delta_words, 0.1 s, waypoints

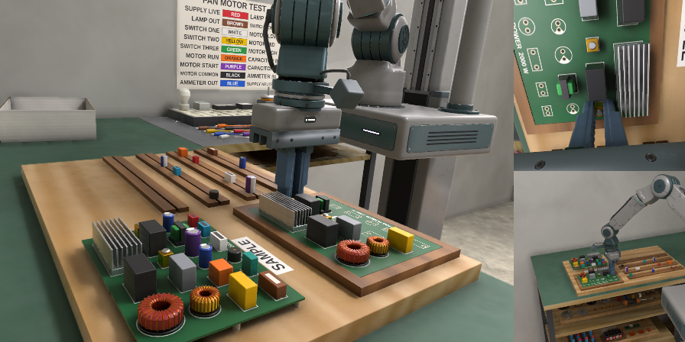R 54 170 501, -1 100 0, -83 -1 -56, 9. Camera 216, 2 26 96, 100 -6 0

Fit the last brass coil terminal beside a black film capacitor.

R right 0 tipaway 0 open 7
